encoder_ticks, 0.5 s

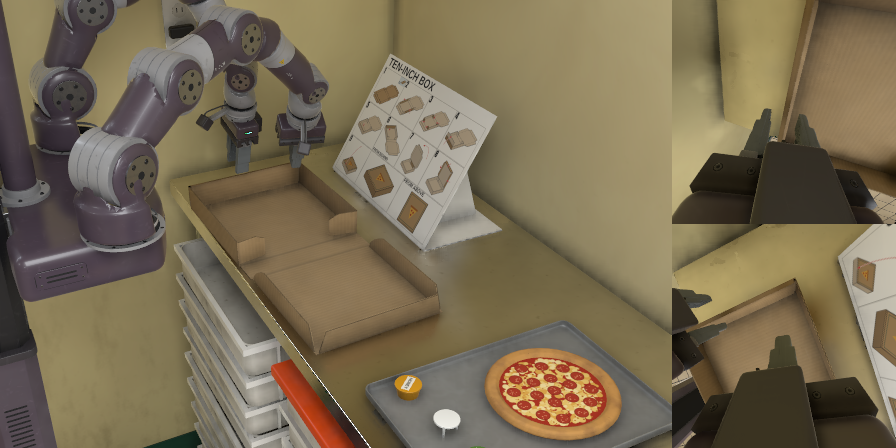R joints -30 53 13 65 34 38 -73, 512 164 1001, 4 42 -91, 98 -19 -5, 0. L joints 2 23 34 100 -30 27 27, 412 251 982, -1 22 -97, 2 -97 -22, 36. Torso joints 810. Base. Camera -162 -1365 1788, 39 78 -49, 89 -45 0
1703,2653,2200,2792,2429,2481,1218,0,2067,2314,2431,3183,1706,2351,2356,36,810,0,0,2048

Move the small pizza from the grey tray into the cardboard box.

1829,2437,2295,3067,2408,2363,1396,0,2007,2300,2410,3196,1779,2369,2342,19,810,0,0,2048
